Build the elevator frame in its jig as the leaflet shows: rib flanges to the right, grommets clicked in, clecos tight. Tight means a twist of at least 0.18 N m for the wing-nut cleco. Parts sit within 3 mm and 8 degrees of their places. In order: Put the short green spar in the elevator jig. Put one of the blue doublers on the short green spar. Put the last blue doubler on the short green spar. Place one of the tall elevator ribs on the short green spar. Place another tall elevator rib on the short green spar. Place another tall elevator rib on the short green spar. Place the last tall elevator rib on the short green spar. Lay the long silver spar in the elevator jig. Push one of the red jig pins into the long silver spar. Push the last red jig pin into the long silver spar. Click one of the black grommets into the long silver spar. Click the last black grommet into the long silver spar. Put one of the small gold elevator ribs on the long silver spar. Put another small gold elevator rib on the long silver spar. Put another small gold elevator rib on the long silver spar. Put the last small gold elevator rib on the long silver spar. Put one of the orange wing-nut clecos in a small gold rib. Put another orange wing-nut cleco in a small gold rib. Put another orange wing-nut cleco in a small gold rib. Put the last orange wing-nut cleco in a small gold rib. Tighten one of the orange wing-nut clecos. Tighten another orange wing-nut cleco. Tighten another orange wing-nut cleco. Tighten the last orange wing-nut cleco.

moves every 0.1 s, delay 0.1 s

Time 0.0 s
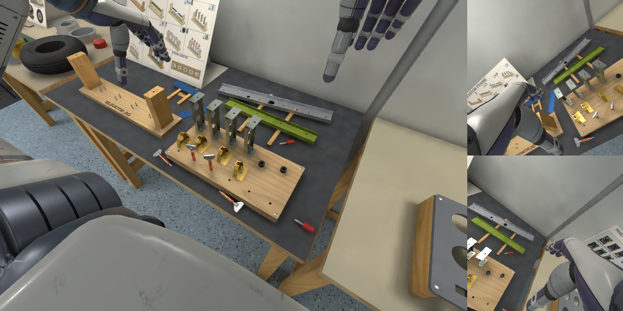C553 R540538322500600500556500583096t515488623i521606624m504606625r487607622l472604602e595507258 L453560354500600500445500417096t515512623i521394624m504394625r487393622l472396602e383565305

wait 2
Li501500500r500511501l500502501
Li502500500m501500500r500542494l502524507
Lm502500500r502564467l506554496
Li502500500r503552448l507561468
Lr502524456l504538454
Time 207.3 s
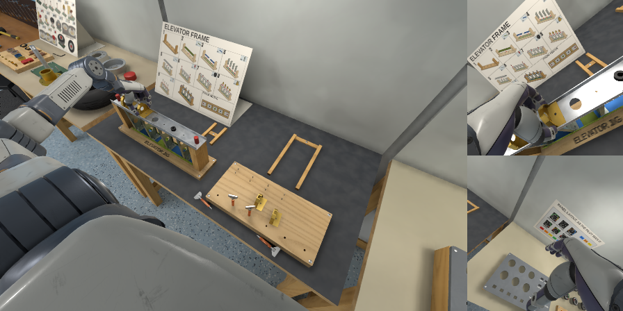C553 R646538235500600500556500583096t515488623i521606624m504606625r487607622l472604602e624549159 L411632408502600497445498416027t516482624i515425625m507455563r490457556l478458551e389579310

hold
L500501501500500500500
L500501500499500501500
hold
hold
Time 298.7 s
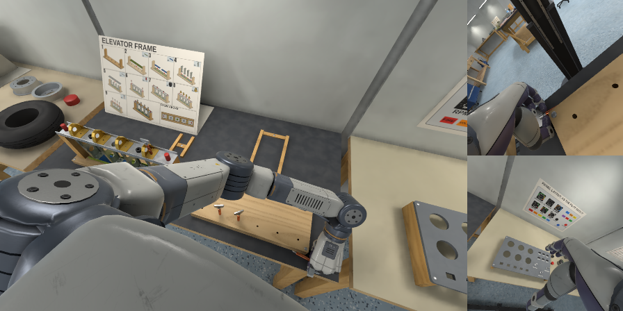C553 R646539235500600500556500583096t515488623i521606624m504606625r487607622l472604602e624549159 L561678281500600500541500591004t518469607i518443608m507455563r489457556l478459551e499608316

Lt500501500i499493500m500501507r500501504l501502504
Lm500500506r500502505l501501504
Ll501501504
Lm500499503r500502503l500500504
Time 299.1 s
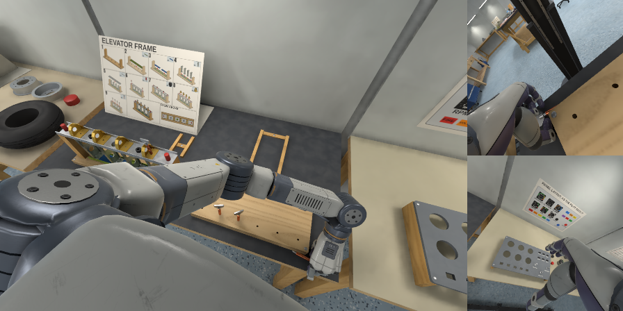C553 R646539235500600500556500583096t515488623i521606624m504606625r487607622l472604602e624549159 L561678281500600500540500591012t517472607i517434608m507457572r490459562l479461556e498608316

Lr500500502l500500502
Lr500500502
Ll501500501
hold
L501500500500501500500
hold
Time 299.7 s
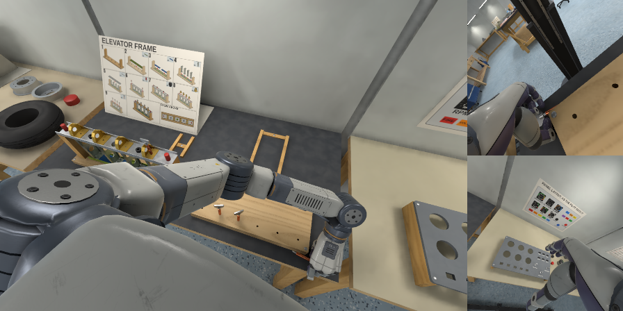C553 R646539235500600500556500583096t515488623i521606624m504606625r487607622l472604602e624549159 L561678281500600500541500591012t517472607i517434608m507456574r490460566l479461560e498608316

L500500500500501500500
L500500500500501500500
L500500500500502500500
hold
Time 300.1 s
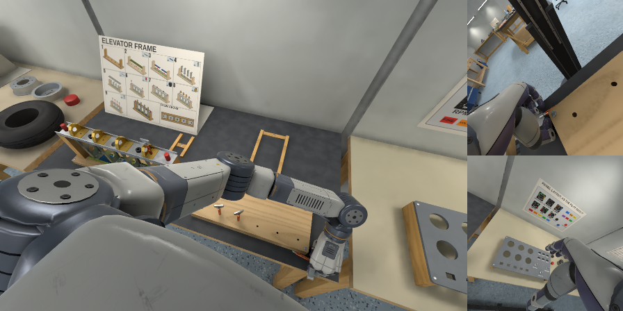C553 R646539235500600500556500583096t515488623i521606624m504606625r487607622l472604602e624549159 L561678281500600500542500591012t517472607i517434608m507456574r490460566l479461560e499608315

hold
L501500500500501500500
hold
L500500500501501500500
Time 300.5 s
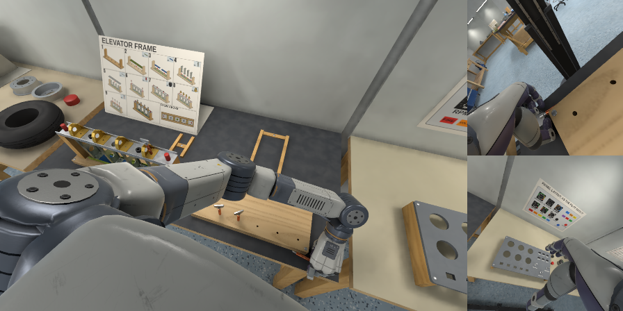C553 R646539235500600500556500583096t515488623i521606624m504606625r487607622l472604602e624549159 L561678281500600500544500590012t517472607i517434608m507456574r490460566l479461560e500607315

L500500500501501500500
L500500500500502500500
hold
L500500500500501500500
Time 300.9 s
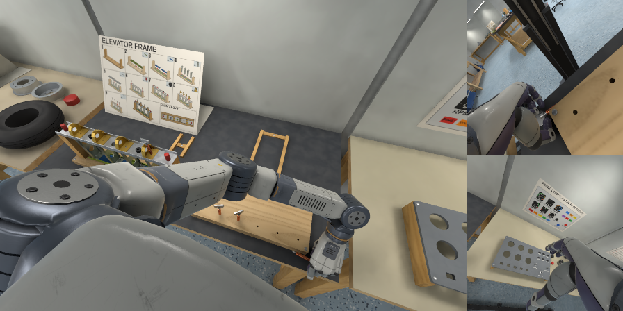C553 R646539235500600500556500583096t515488623i521606624m504606625r487607622l472604602e624549159 L561678281500600500546500589012t517472607i517434608m507456574r490460566l479461560e500607315

L500500500500501500500
L500500501500501500500
L500500501500501500500
L500500500500501500500
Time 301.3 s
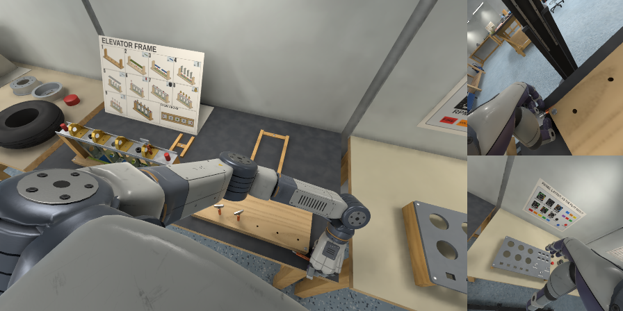C553 R646539235500600500556500583096t515488623i521606624m504606625r487607622l472604602e624549159 L561678281500600500547500588012t517472607i517434608m507456574r490460566l479461560e501607315

L500501500500501500500
L500503500500501500500
L500505500
L500504500
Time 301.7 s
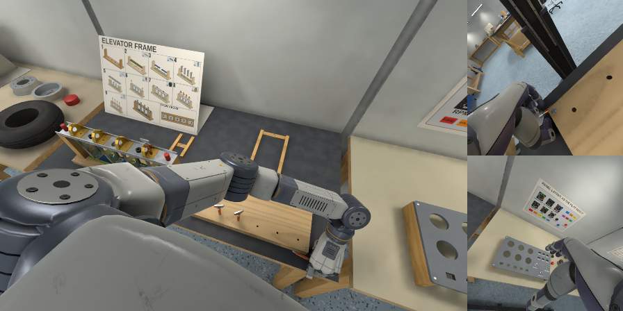C553 R646539235500600500556500583096t515488623i521606624m504606625r487607622l472604602e624549159 L561679281500600500548500588011t517472607i517434607m507456574r490460566l479461560e501607314

L500500500i500500501
hold
hold
hold
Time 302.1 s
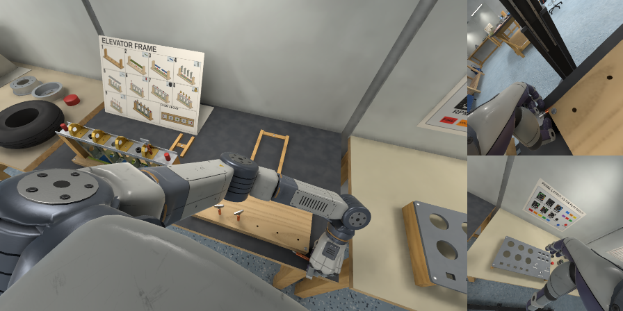C553 R646539235500600500556500583096t515488623i521606624m504606625r487607622l472604602e624549159 L561679281500600500548500588011t517472607i518434608m507456574r490460566l479461560e501607314

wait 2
Lt500495500i500505501
Li500505500
Li501505500
Lt500498500i501505500
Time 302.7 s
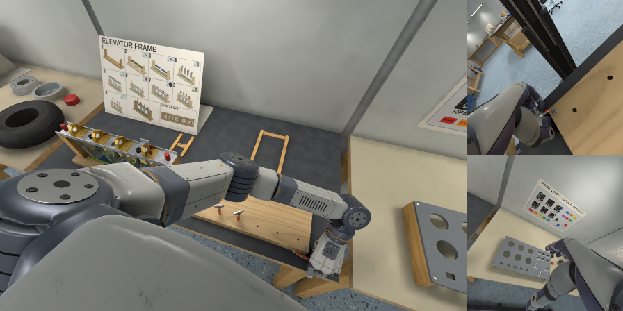C553 R646539235500600500556500583096t515488623i521606624m504606625r487607622l472604602e624549159 L561679281500600500548500588005t517468607i518438608m507456574r490460566l479461560e501607314

Li501505500
Lt500498499i500505500
Lt500497499i500505500
Lt500496500i499500500
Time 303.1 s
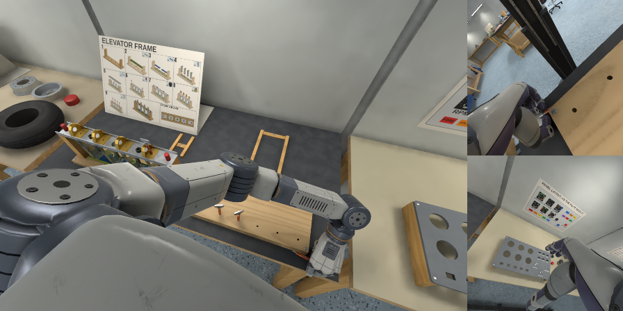C553 R646539235500600500556500583096t515488623i521606624m504606625r487607622l472604602e624549159 L561679281500600500548500588001t518466606i519444608m507456574r490460566l479461560e501607314

Lt500500499i500501499l500500499
Lt500498498i500503498m500500497r500500497l500500497
Li501504498
L500501500m500500497r500500497
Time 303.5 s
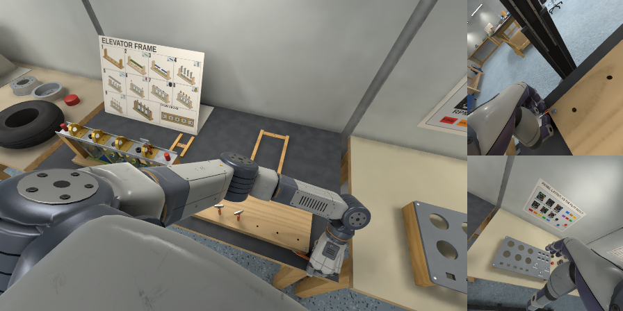C553 R646539235500600500556500583096t515488623i521606624m504606625r487607622l472604602e624549159 L561679281500600500548500588000t518465606i519444607m507456572r490460564l479461558e501607314

Lt500497499m500500497r500500497l501499497
Li500503499m500500497
Lm500500497r500500497
L500498500t500496498i501505498m500500497r500499497l500500498
L500493500t500493497i501507497m500500497l500500498
